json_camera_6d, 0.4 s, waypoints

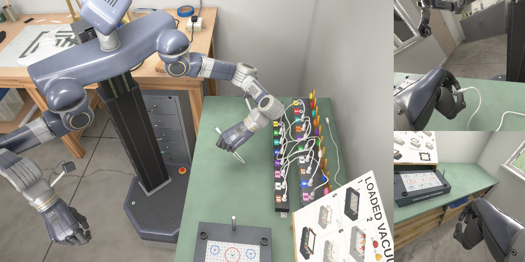R -306 284 832, 34 53 78, 44 64 -63, 0, tips 18 36 106, 18 57 108, 6 44 75, -10 40 66, -22 39 60. L 110 58 1123, -17 55 82, 87 -31 39, 1, tips 18 -35 106, 19 -55 108, 6 -45 62, -10 -43 55, -22 -42 50. Base. Camera 1032, -11 -66 -74
{"right": {"position": [-0.306, 0.284, 0.832], "rotation": [0.834, -0.552, 0.016, 0.437, 0.642, -0.631], "gripper": 0.000, "thumb": [0.018, 0.036, 0.106], "index": [0.018, 0.057, 0.108], "middle": [0.006, 0.044, 0.075], "ring": [-0.010, 0.040, 0.066], "little": [-0.022, 0.039, 0.060]}, "left": {"position": [0.110, 0.058, 1.123], "rotation": [-0.471, -0.775, 0.421, 0.865, -0.313, 0.392], "gripper": 0.001, "thumb": [0.018, -0.035, 0.106], "index": [0.019, -0.055, 0.108], "middle": [0.006, -0.045, 0.062], "ring": [-0.010, -0.043, 0.055], "little": [-0.022, -0.042, 0.050]}, "base": [0.000, 0.000, 0.000]}

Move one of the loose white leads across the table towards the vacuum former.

{"right": {"position": [-0.306, 0.284, 0.832], "rotation": [0.834, -0.552, 0.016, 0.437, 0.641, -0.631], "gripper": 0.000, "thumb": [0.018, 0.036, 0.106], "index": [0.018, 0.057, 0.108], "middle": [0.007, 0.043, 0.074], "ring": [-0.010, 0.040, 0.065], "little": [-0.021, 0.039, 0.060]}, "left": {"position": [0.100, 0.199, 1.132], "rotation": [-0.325, -0.875, 0.360, 0.943, -0.271, 0.191], "gripper": 0.000, "thumb": [0.019, -0.046, 0.100], "index": [0.021, -0.045, 0.102], "middle": [0.006, -0.045, 0.062], "ring": [-0.011, -0.043, 0.056], "little": [-0.022, -0.042, 0.051]}, "base": [0.000, 0.000, 0.000]}
